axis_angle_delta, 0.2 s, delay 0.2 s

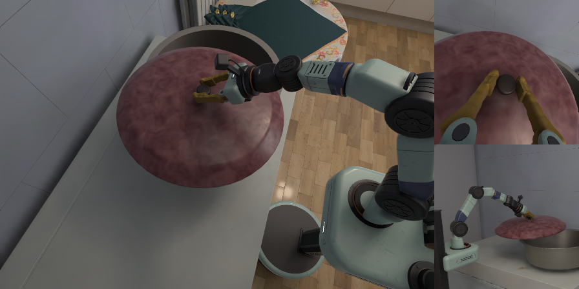R 536 -116 280, 84 -1 -55, -1 -100 -1, 32. Camera 388 231 736, 13 -42 -90, -95 -32 1

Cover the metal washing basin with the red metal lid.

position: 2.0 -10.5 0.1; rotation: -0.02 -0.05 -1.00 11.2; gripper: 2.3
